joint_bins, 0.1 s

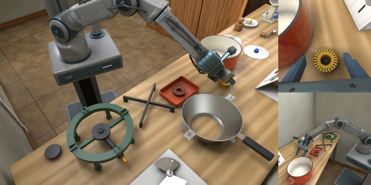R joints -43 58 -2 68 61 45 81, 515 586 48, -12 69 -72, 99 17 -1, 76. Torso joints 508. Camera 970 4 657, -64 24 -73, 39 92 -4

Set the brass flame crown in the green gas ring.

128 130 128 127 128 127 128 175 128
